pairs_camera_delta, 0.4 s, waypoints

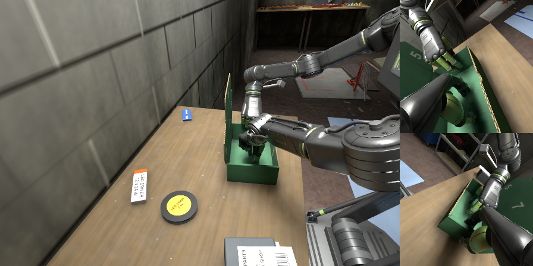R 216 -5 891, 3 83 55, -18 55 -82, 10, tips 16 33 124, 23 58 124, 6 59 124, -10 43 54, -22 41 52. L 195 86 808, 4 82 57, 0 57 -82, 43, tips 15 -15 125, 24 -76 125, 6 -72 125, -10 -40 66, -21 -39 60. Base. Camera 1356, -6 -82 -56

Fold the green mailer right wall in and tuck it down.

R: position x=+5 y=+19 z=+14 rotation rx=+0.2 ry=+1.0 rz=-1.2 grip=-10 thumb thumb_x=+0 thumb_y=+6 thumb_z=-1 index index_x=+0 index_y=-1 index_z=+0 middle middle_x=+0 middle_y=+0 middle_z=+0 ring ring_x=+0 ring_y=-1 ring_z=+5 little little_x=+0 little_y=+0 little_z=+0 | L: position x=+4 y=+15 z=+3 rotation rx=+0.3 ry=+0.4 rz=-0.2 grip=+3 thumb thumb_x=+1 thumb_y=+4 thumb_z=+1 index index_x=+0 index_y=+4 index_z=+0 middle middle_x=+0 middle_y=+0 middle_z=+0 ring ring_x=+0 ring_y=+0 ring_z=+0 little little_x=+0 little_y=+0 little_z=+0 | base forward=+0 left=+0 turn_left=+0.0
